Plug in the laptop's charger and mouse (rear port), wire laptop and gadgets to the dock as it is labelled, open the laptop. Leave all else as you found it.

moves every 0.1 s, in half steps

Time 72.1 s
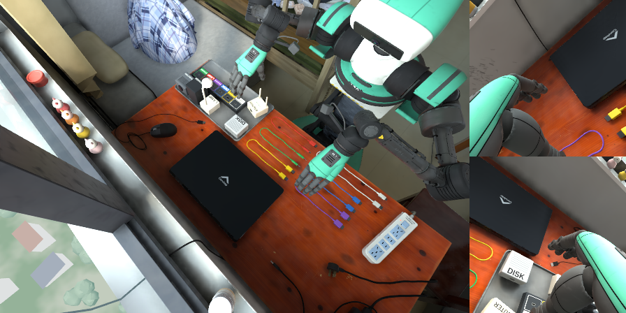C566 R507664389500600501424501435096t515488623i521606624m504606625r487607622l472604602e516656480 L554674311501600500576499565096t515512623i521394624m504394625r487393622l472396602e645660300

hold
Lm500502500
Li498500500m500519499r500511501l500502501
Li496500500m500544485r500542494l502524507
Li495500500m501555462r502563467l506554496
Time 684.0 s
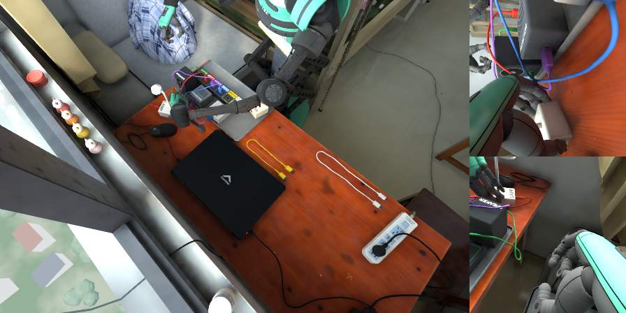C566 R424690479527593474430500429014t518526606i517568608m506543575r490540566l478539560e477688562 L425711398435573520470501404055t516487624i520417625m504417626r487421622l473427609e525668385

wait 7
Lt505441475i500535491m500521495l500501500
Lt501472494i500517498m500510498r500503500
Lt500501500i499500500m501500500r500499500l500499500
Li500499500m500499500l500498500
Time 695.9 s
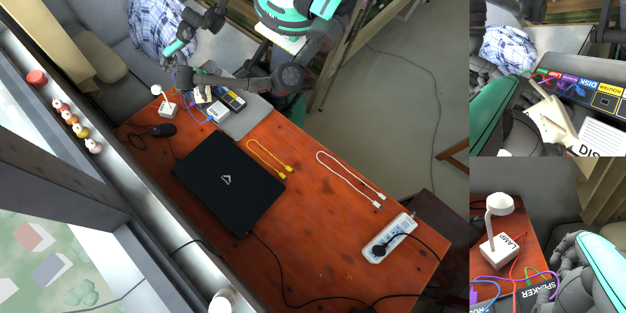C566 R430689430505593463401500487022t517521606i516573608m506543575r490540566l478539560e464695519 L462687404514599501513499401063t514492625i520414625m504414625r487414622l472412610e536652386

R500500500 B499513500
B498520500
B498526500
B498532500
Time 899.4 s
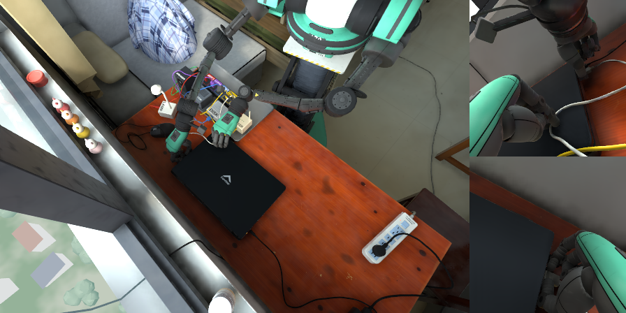C566 R442717343513598484427498432004t516534606i518561608m507545562r490544555l478542551e474672450 L474709358473590464553544572000t513440616i521457623m503451624r487453621l472451609e582667373

R497502497
R494502498i500502500
R494500500497500503500
R491498501493500508500t501499500i500499500m500499503r500498502l500499502
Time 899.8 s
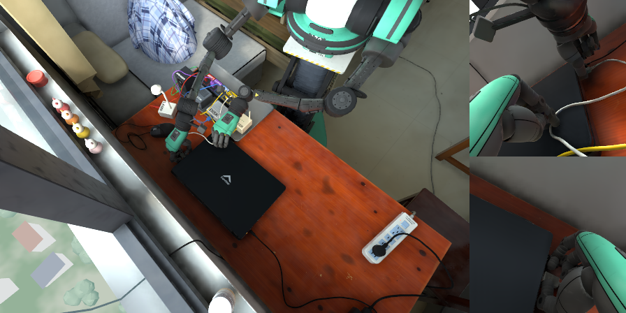C566 R441716343511598482427496432006t516533606i518563608m507545563r490544555l478542551e473672451 L474709358473590464553544572000t513440616i521457623m503451624r487453621l472451609e582667373

R485502508491500510500i500499500m500498507r500499504l501498503
R479504514491500510500m500499508r500498507l501498506
R476506516489500509500t501499501m500499507r500500504
R477510514489500507500m499500505r500499502
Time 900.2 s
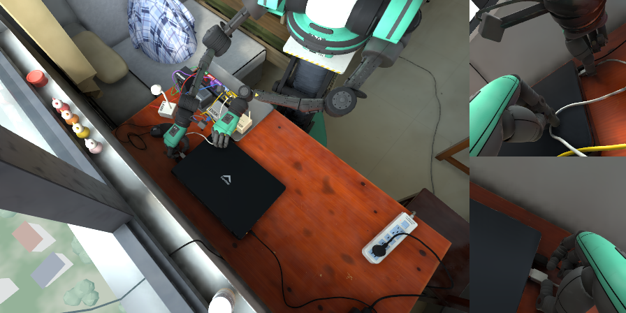C566 R437716346504597475428485432006t517532606i518562608m507543572r490542562l479539557e472674457 L474709358473590464553544572000t513440616i521457623m503451624r487453621l472451609e582667373

R484514510494500505500r500500502l500500502
R490516505497500503500
R496518501r500500502l500500502e496500505
R497514497r500500502
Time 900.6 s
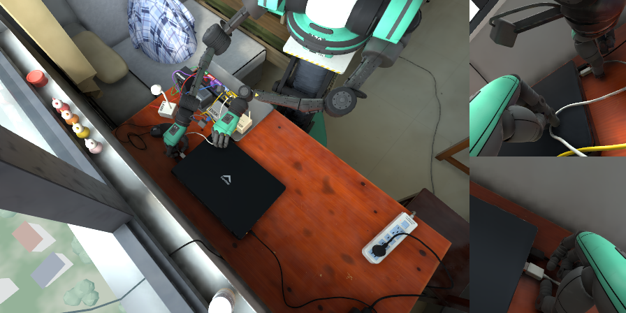C566 R436718348502596472428482433006t517532607i518562608m506543573r490541564l478539559e472675460 L474709358473590464553544572000t513439616i521457623m503451624r487453621l472451609e582667373

R495508496
R497506497r500499501
Rr500499501
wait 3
R497508497
hold
R497508497
hold
Rt501500500
hold
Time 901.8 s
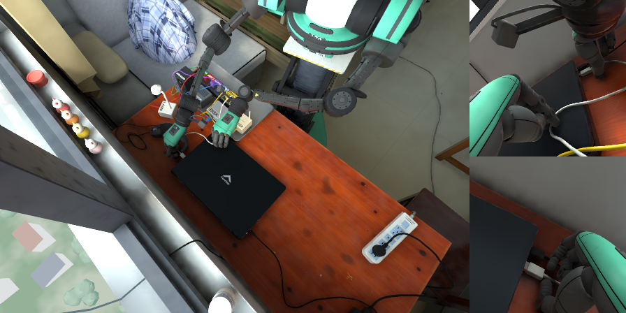C566 R436718347502596472428482433006t518532606i518562608m506543573r490540566l478539559e472675460 L474709358473590464553545572000t513439616i521457623m503451624r487453621l472451609e582667373

R495508496503500497500t500504500i500494499
R494508498506500494500i501494500
R494508498509500492500m500501501
R494508498509500492500t500502501i501495500
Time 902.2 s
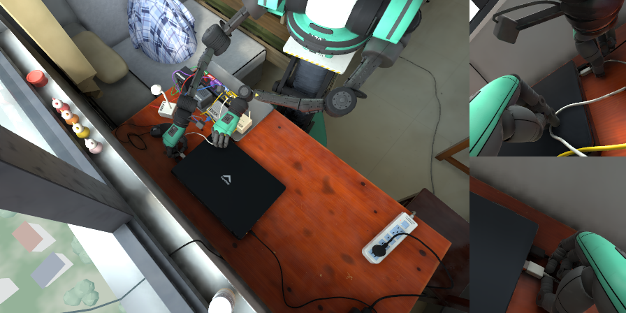C566 R436719348505597476428487432000t518536606i519557608m506543574r490540566l478539559e471674459 L474709358473590464553544572000t513439616i521457623m503451624r487453621l472451609e582667373

Ri500495500
Rt499501500i500495499
Rt500497500i500499499
Rt500501499i501497498m500500499
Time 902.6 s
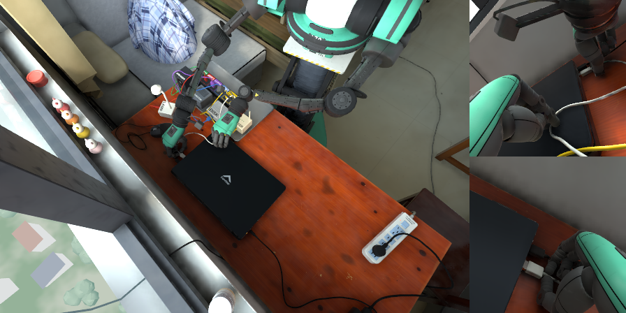C566 R436719348507597478427490432000t518537606i519554608m506544574r490540566l478539559e471673457 L474709358473590464553545572000t513439616i521457623m503451624r487453621l472451609e582667373

Rt500504498i501495497m500500497r500500497l501500498
Rt500506498i501493497
R497506497t500504498i501495497m500500497r500500497l501500497
Rt500502500i501497499m500500497r500500497
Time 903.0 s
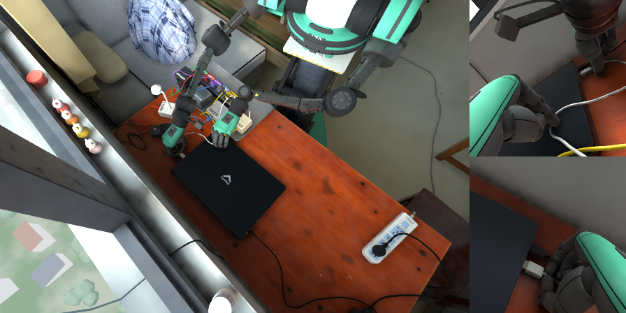C566 R436719348507597478427490432000t518537605i519552608m506544571r490540562l479539557e471673457 L474709358473590464553544572000t513439616i521457623m503451624r487453621l472451609e582667373

Rm500500497l500500498
Ri500497499m500500497r500501497l500500498
Rt500503499i500496498m500500497
Rt500505498i501494497m500500497l500501498
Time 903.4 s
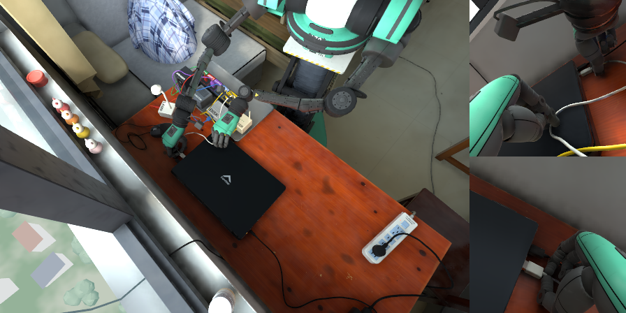C566 R436719348507597478427490432000t518537606i519552608m506544567r491541559l479540554e471673457 L474709358473590464553544572000t513439616i521457623m503451624r487453621l472451609e582667373

R497508495t500507497i501492496m500500497r499501498l500501498
R500508494t501508496i502491495m500501498r499501498l500501498
R500508492t501509495i502491494m500501498r499501498l500501498
R501508490r500501498
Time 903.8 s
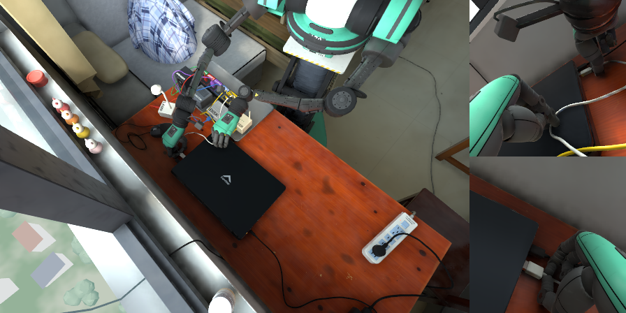C566 R436719348507597478427490432000t518538605i519551608m506545564r490542557l478541552e472673457 L474709358473590464553545572000t513439616i521457623m503451624r487453621l472451609e582667373

R503508490t501509496
R504508489m500500499
R504508489
hold
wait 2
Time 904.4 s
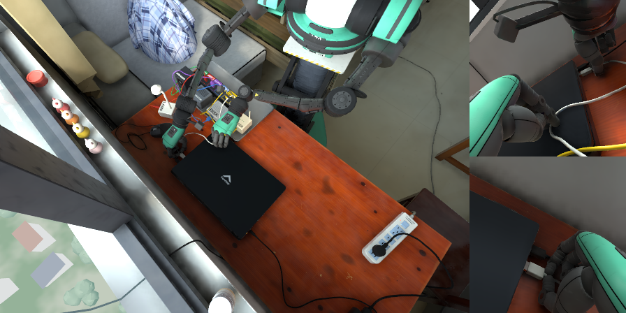C566 R436719347507597478427490432000t516538605i519552608m506545563r490543556l478541551e472673457 L474709358473590464553545572000t513439616i521457623m503451624r487453621l472451609e582667373

hold
R505508491501502498500
R505506491501504498500
R505506489500504500500
R507504490500504500500
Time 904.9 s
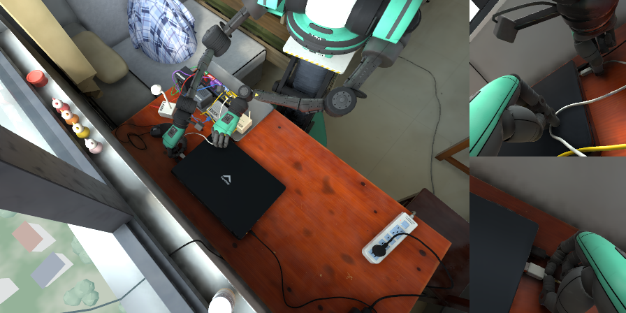C566 R436719347506597478426490434000t516538605i519552608m506545563r490543556l478541551e472673456 L474709358473590464553545572000t513439616i521457623m503451624r487453621l472451609e582667373

R508506488
R508506488
hold
Rt503506498i501493496
Rt503503500i501496498m500500502r500500501l500500501
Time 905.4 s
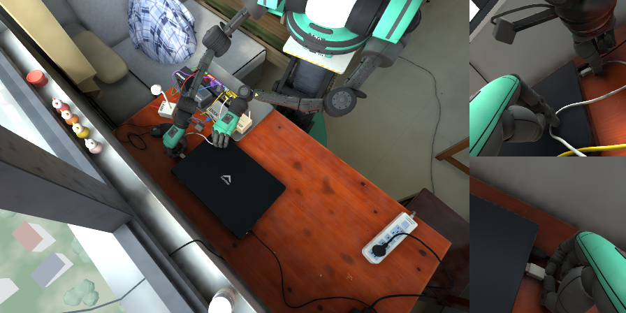C566 R436719347506597478425490435000t515538605i519552608m506545563r490543556l478541551e472674456 L474709358474590464553544572000t513439616i521457623m503451624r487453621l472451609e582667373

Rm500499504r500499503l501499502
hold
hold
R508506488500506500500t502503499m500500502r500500502l500500502
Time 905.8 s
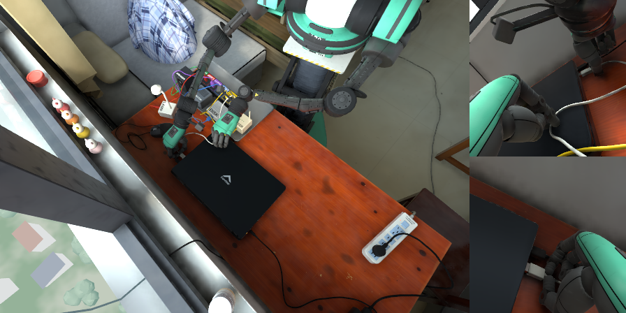C566 R436719347506597478425490435000t516538605i520552608m506544566r490542559l479540553e472673456 L474709358474590464553545572000t513439616i521457623m503451624r487453621l472451609e582667373

R510506488500514500500m500500502
R510506488500518500500m500500502
R510506487500518500500i500494497
R510506487t503504498i501494496
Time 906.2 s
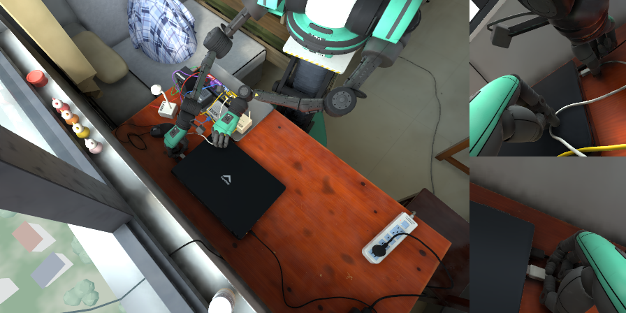C566 R436719347503597477417489445000t515539605i519553609m506544568r490542561l478540555e474675455 L474709358474590464553544572000t513439616i521457623m503451624r487453621l472451609e582667373

R513506485
R513506485501500498500t504505498i502492496m500500499r500500499l500500499
R514506483
R514506481t503506498i500491495m500500498r500500498l500500498
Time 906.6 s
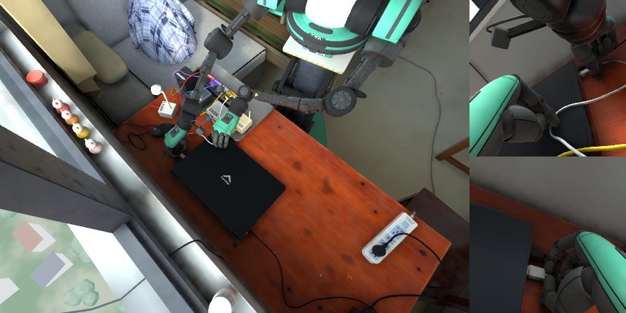C566 R436719347503597477416490447000t516539605i522552608m506544568r490542560l478540555e474675454 L474709358474590464553545572000t513439616i521457623m503451624r487453621l472451609e582667373

R517506480
Rt502507497i498491494m500501498r500501498l501501499
Rt502508496m500501498l501501499
Ri499490493m500501498
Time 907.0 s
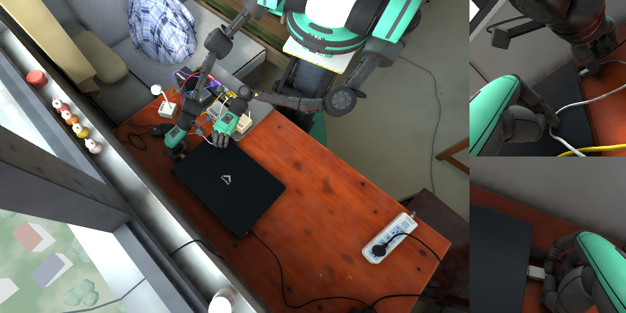C566 R436719347503597477416490447000t516539605i522552608m506545566r490542558l479541553e474675454 L474709358474590464553544572000t513439616i521457623m503451624r487453621l472451609e582667373

hold
R516506482t504509496i501489493m500500498r499500498l500500499
hold
hold
R515506484
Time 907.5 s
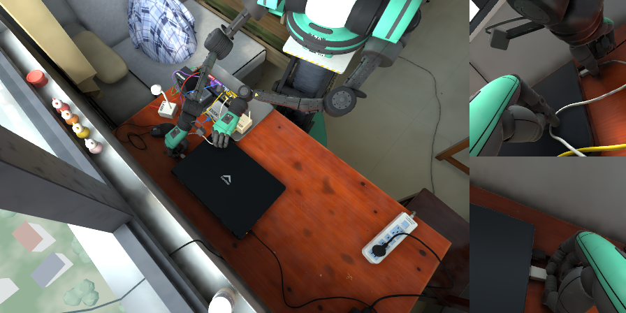C566 R437719346503597477416490447000t514540605i519552608m506545563r490542556l478541552e474675454 L474709358474590464553545572000t513439616i521457623m503451624r487453621l472451609e582667373

R518506483500500500500
R519508481
R519508481500500500500
R521508479
